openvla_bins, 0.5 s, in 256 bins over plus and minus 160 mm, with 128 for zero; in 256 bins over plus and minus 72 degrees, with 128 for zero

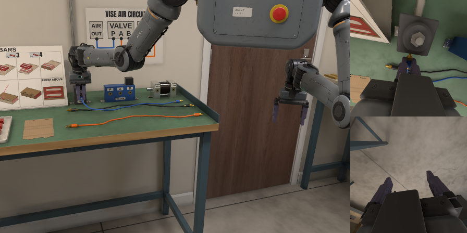R 444 15 1321, -4 93 35, 98 10 -15, 94. L -444 -92 1589, -6 91 41, 94 -8 33, 13. Base. Camera 545, 4 -93 -35

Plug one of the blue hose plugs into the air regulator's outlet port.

128 128 128 128 128 128 255 125 125 134 128 128 128 0 128 128 128
